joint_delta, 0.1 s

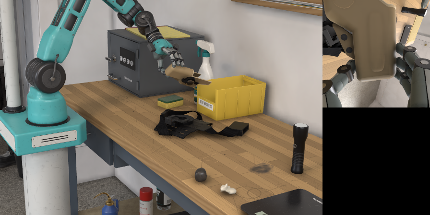R joints -4 23 117 58 23 44, 424 -216 219, 8 -78 -63, 25 -59 77, 49, tips 0 -32 121, 19 32 128, 0 31 123, -19 28 126. Camera -537 -1848 667, 47 83 -30, 87 -49 1

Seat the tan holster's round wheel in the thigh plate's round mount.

R516492500457532625484t500530491i500488499m500477495r500490498
